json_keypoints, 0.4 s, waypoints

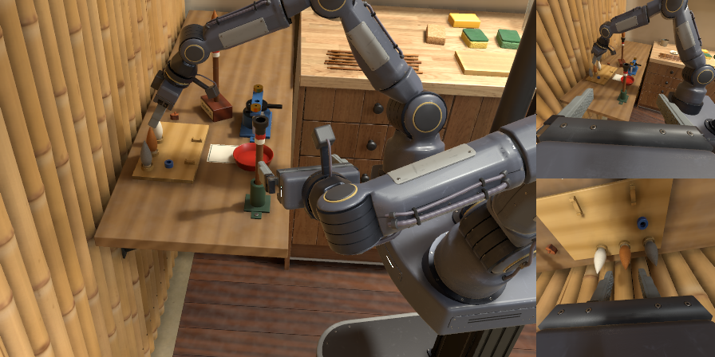R 653 -346 126, 43 -14 -89, 31 95 0, 43. L 420 151 325, 5 -94 -33, -100 -5 -1, 110. Base. Camera 611 853 860, -16 -77 -61, -99 17 4
{"right": {"points": [600.4, -329.6, 232.6, 642.9, -376.2, 125.8, 662.1, -316.1, 125.9]}, "left": {"points": [414.0, 264.7, 364.1, 355.3, 148.0, 324.4, 485.1, 154.9, 325.2]}, "base": [0.0, 0.0, 0.000]}

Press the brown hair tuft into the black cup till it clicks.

{"right": {"points": [604.4, -331.0, 216.0, 647.6, -377.6, 109.4, 666.7, -317.5, 109.6]}, "left": {"points": [413.8, 264.6, 364.2, 355.0, 148.0, 324.5, 484.8, 154.8, 325.3]}, "base": [0.1, -0.3, 0.000]}
